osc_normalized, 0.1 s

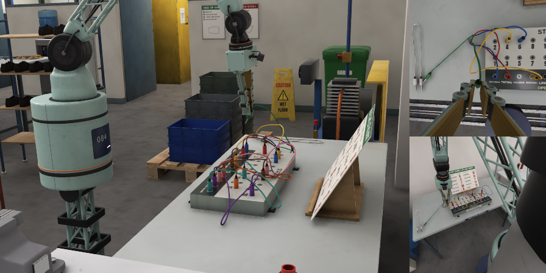R 660 236 216, 6 11 -99, -14 -98 -12, 13. Base. Camera 1190 -1621 633, -35 90 -26, 94 35 -4

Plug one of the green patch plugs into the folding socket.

[-0.006, -0.146, 0.000, -0.007, -0.107, -0.030, 1.00, 0.000, 0.000, 0.000]
